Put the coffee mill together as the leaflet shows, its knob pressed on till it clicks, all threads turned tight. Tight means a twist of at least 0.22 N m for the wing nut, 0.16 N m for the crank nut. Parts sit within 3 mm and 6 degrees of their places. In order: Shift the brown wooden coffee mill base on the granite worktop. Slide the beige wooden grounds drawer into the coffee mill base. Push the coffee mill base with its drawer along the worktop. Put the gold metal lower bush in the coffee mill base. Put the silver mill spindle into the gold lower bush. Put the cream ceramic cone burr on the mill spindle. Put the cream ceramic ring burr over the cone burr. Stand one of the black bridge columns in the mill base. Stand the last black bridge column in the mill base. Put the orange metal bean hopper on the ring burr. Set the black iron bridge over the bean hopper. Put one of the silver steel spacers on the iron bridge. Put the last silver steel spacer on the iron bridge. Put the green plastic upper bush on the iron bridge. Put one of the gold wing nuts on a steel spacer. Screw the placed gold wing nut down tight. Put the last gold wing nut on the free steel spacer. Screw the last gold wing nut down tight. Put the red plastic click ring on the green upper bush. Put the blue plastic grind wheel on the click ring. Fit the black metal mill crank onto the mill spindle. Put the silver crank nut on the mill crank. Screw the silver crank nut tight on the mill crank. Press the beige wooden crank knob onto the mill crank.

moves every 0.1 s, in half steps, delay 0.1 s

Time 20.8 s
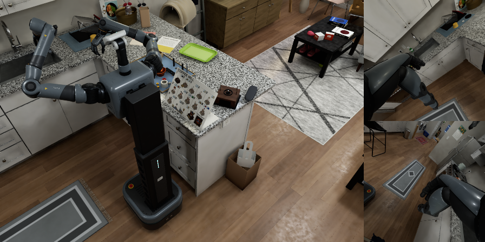C546 R339781707499600500426500433019t516529624i525565625m506565624r486565621e437756694 L281730638501600500563499423096t517513622i529394623m506393625r482393621e294734541

B557498475
B554499478
B551499481
B547499483
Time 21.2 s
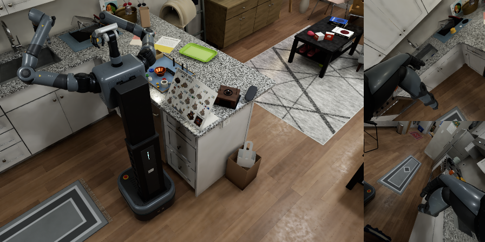C546 R334781732499600500421500439019t516529624i525565625m506565624r486565621e430756712 L271730668501600500558499418096t517513622i529394623m506393625r482393621e277734571

R499498494 B543499482
L502498494 B539499485
B534499487
B530499489
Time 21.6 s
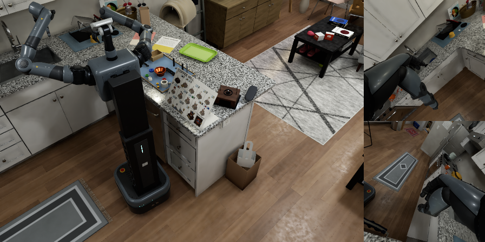C546 R331781751500600500418500443019t516529624i525565625m506565624r486565621e426756727 L265730691501600500553499415096t517513622i529394623m506393625r482393621e265734594

B525500491
B519500494
B513500495
B508500495
